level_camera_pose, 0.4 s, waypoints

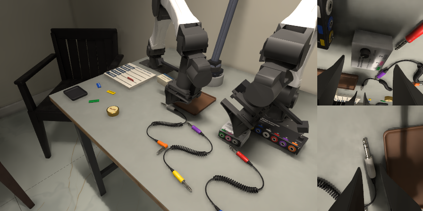R 33 431 624, -14 99 5, 67 6 74, 28. L 239 410 448, -32 90 29, -68 0 -73, 75. Camera 468, -1 59 81, 100 2 0
R508608406486599505567506574028 L560603362468590529432500427075

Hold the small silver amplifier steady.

R508613406486599506567505574028 L560610362468590530432500427075
